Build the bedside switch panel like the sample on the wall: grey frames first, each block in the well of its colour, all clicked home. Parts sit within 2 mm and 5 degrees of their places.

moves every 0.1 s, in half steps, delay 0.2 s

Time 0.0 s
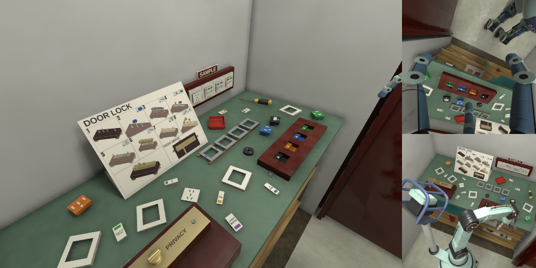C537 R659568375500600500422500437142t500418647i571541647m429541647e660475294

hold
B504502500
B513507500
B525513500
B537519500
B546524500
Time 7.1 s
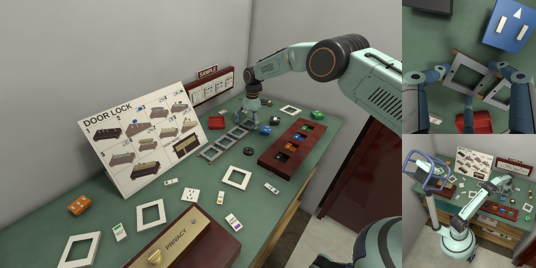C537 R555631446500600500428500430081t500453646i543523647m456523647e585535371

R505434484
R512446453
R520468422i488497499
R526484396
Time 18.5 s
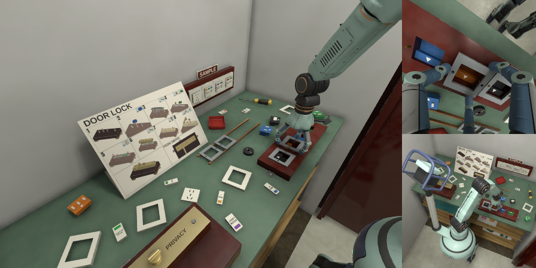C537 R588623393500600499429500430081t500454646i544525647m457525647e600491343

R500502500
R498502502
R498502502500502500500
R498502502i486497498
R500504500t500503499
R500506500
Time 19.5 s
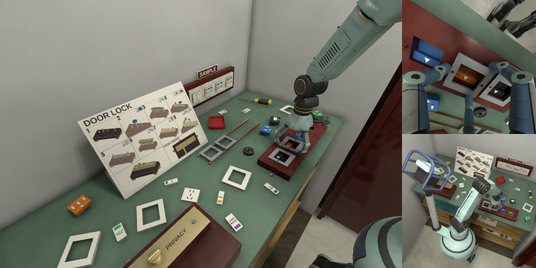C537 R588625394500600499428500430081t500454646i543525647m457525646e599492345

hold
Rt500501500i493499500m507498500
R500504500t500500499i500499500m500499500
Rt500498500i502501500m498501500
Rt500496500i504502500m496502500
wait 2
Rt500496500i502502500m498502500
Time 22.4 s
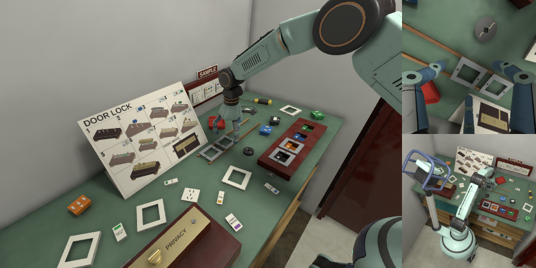C537 R524620410501600500429500430097t500444646i549528647m451528646e572513351

hold
hold
hold
hold
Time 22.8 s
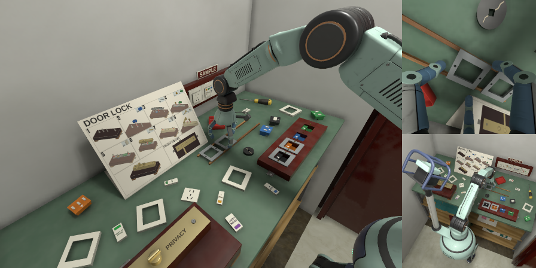C537 R520626411500600500429500430097t500444646i549528647m451528646e568520353

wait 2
R500504500
R502510500
R502520500
R500528500
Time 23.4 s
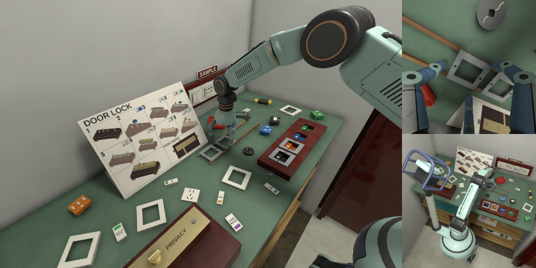C537 R521626411500600500429500430097t500444646i549528647m451528646e568520353

R500524500
R500514500
R500506500
hold
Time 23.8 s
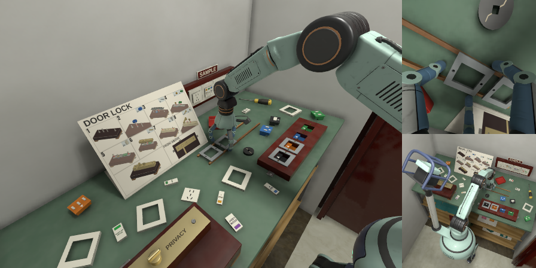C537 R521631411500600500429500430097t500444646i549528647m451528646e567522354

hold
Rt500505500i495497500m506497500
Rt500511500i490494500m511494500
Ri490494500m511494500
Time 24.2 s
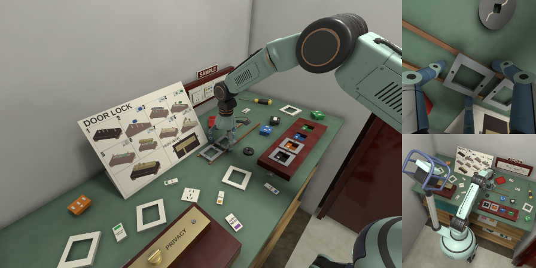C537 R521632411500600500429500430096t500444646i549528647m451528646e567522355

Rt500509500i501500500m500501500
Rt500499500i496499500m505498500
Rt500502500i490495499m510495499
Rt500504499i486493498m514492498
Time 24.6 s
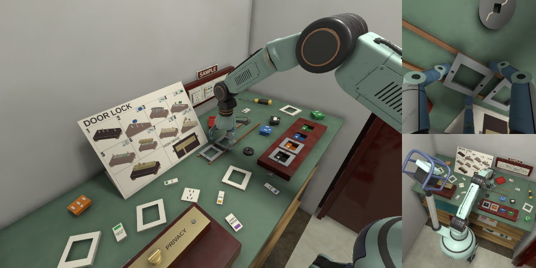C537 R521632411500600500429500430083t500454647i545525647m455525647e567522355

Rt500506499m513494498
Ri488496498
Rm513496499
Ri488496499m514496499
R500498500
R500488500
R502476500i487497499
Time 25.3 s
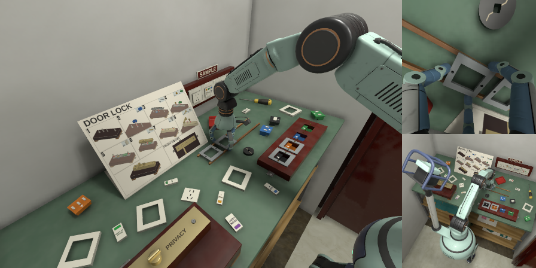C537 R521632411500600500429500430081t500454646i543523646m456523646e567522355

R506452500
R516436499
R546444498
R578464498
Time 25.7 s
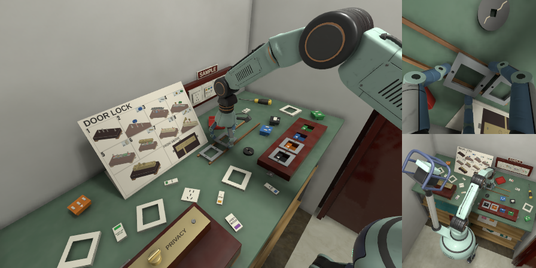C537 R521626411500600500429500430081t500454646i544524647m457524647e568519353

R604484498
R620496497
R628500496498500498500
R630500496i486497499
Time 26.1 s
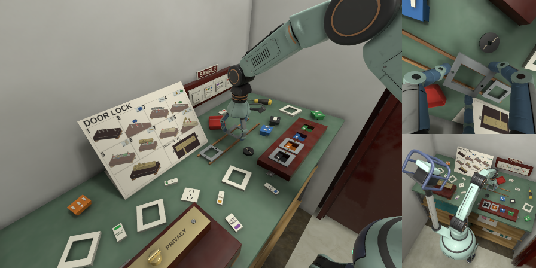C537 R537618411499600500429500430081t500454646i544524647m456524647e577507351

R630500496m514496498
R628500496
R626500496
R626500494i486496498m514497498
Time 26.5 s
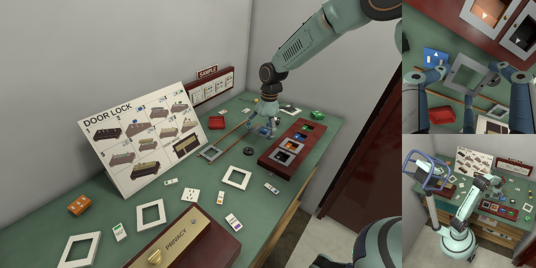C537 R565618410499600500429499430081t500454646i543524647m456524647e591499349

R620502495
R610506495t500504500
R576522498i487497499
R544536499t500503500
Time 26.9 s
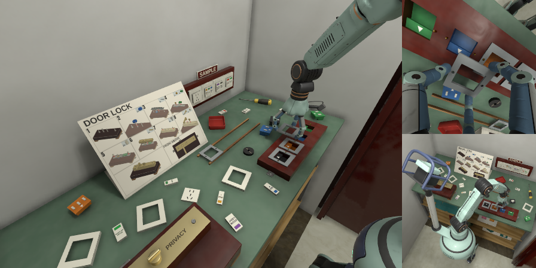C537 R592618409499600500429499430081t500454646i543524647m456524646e603494349

R516526501
R504510500i486497498
R500500500
hold
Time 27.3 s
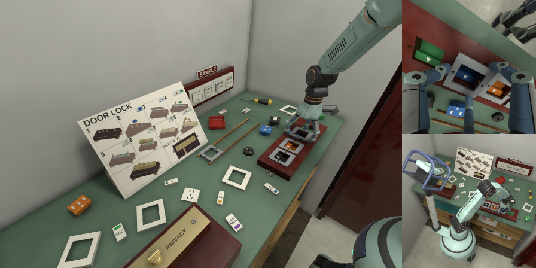C537 R603623409500600499429499430081t500454646i544524647m457524646e607496352

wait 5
Ri486498499
R498502500
hold
R498502502
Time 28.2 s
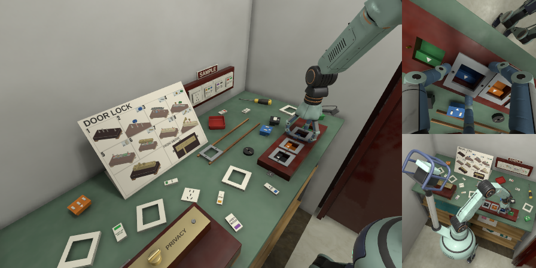C537 R603623409500600500429500430081t500454646i543525647m457524646e607496352

R498504502i486497498
R498506500
R500506500t500502499m514497498
R500506500
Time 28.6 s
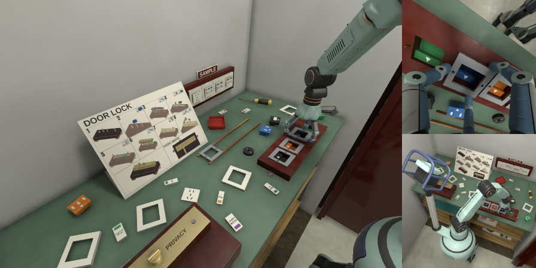C537 R603624409500600499429500430081t500454646i543525647m456525646e607496352

R500504500
R500502500t500502500
hold
Rm515497499
Rt500502500i490498499m511498499
R500502500t500501500i497499500m504499500
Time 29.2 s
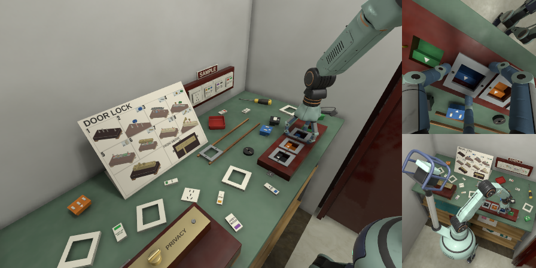C537 R603625409500600499429500430081t500454646i543525646m456525646e607497353

R500504500t500499500i501501500m499501500
Rt500497500i503502500m497502500
R500502500t500495500i503502500m497502500
Rt500496500
Ri502502500m498502500
Rt500496500i502502500m498502500
Rt500495500m498502500
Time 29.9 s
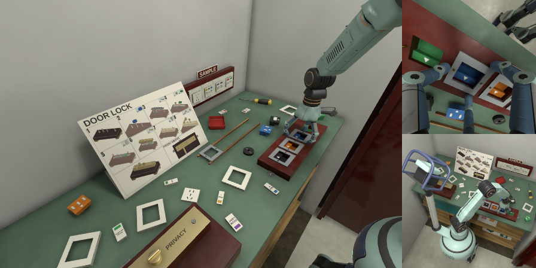C537 R603625409500600499429499430086t500452646i546526646m454526646e607497353

Ri502501500m498501500
Rt500494500i502501501
R502500500
R502490500t500494500m498501501
R500478500t500488500i504503500m499501500
R494468500t500488500i501501500
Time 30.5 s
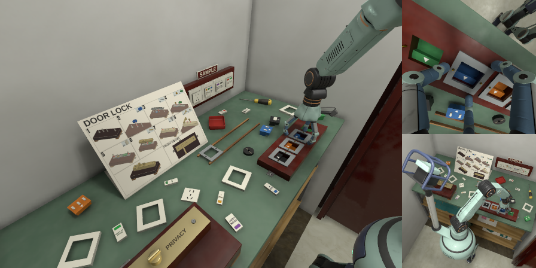C537 R603625409500600499429499430091t500451646i548528647m452527646e607497353

R480464498t500493500m501500500
R447476492t500502501i499499500
R413490489
R388498485t500504500
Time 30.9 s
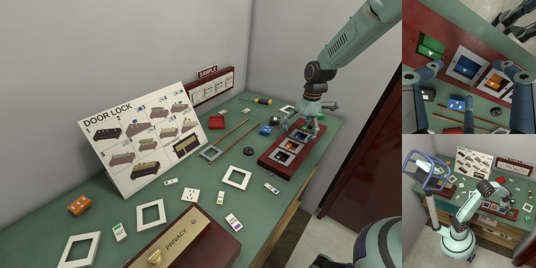C537 R600618408500600500429500430100t500439646i550529647m451528646e606494349

R376500484t500502500
R368500480
R368500480
R370500482
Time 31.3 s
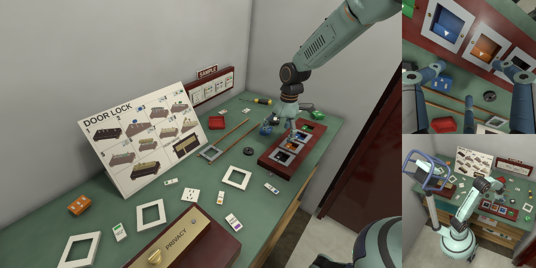C537 R575618405501600500429500430097t500444647i549528647m452528646e596494347

R372502480500500502500
R372500482
R368500480
R368502480
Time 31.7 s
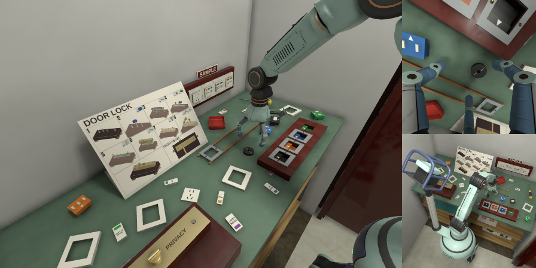C537 R547618400501600500429501430096t500444647i549528647m452528646e584498345

R372502482
R380506483
R390514484
R423530488
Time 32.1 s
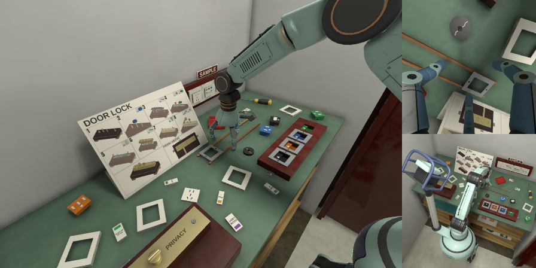C537 R518618396501600500429501430096t500444647i549528647m452528646e570507344

R455540493
R484532499
R496520500
hold
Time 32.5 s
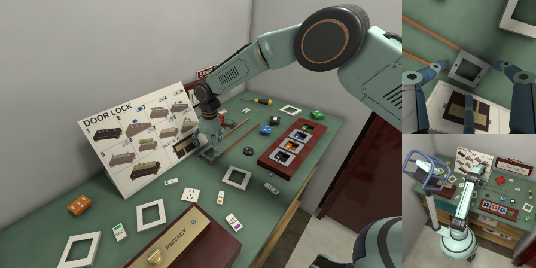C537 R504624394501600500429501430096t500444647i549528647m452528646e560518345

R502502500
hold
hold
hold
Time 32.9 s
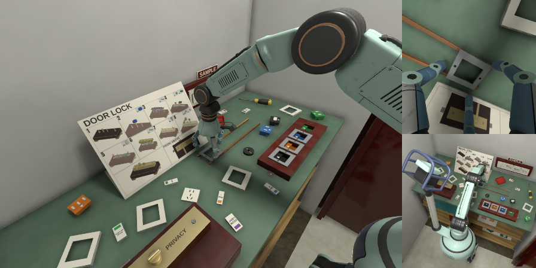C537 R503626394500600500429500430096t500444647i549528647m452528646e559519345

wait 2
R500506500
R500512500
R500520500
R500526500
R502522500
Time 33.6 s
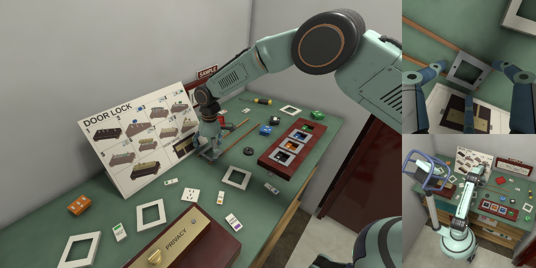C537 R504627394500600500429500430096t500444647i549528647m452528646e559520345

R500514500
hold
hold
Rt500505500i495497500m505497500
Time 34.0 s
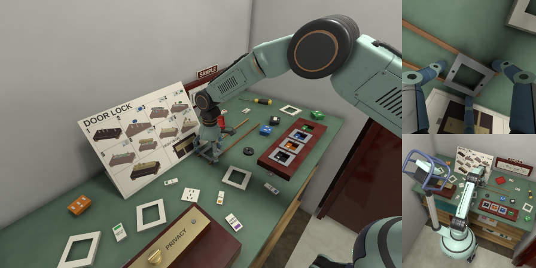C537 R504632394500600500429500430096t500444647i549528647m452528646e558522346

Rt500511500i490494500m511494500
Ri490494500m511494500
Rt500509500i500501500m500500501
Rt500500499i495499500m505498500
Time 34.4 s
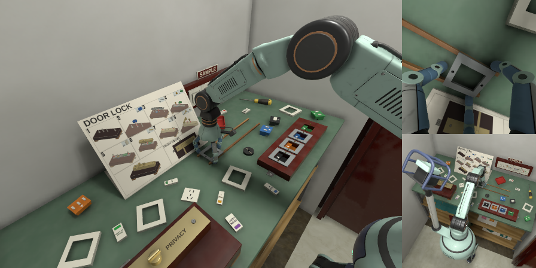C537 R504632394500600500429500430087t500449647i545526647m455526646e558522346

Rt500502499i490495499m510495499
Rt500504499i486492498m515492498
Rm514494498
Ri488496498
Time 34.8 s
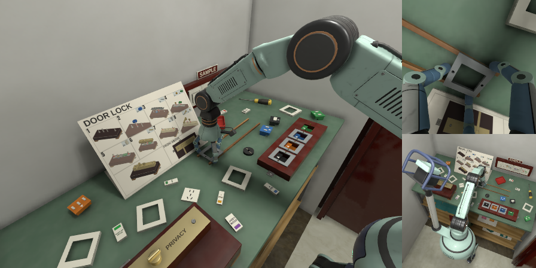C537 R504632394500600500429500430083t500453646i544525647m456524647e558522346

hold
hold
R502490500
R502478500i487497499m514496498
R504454500
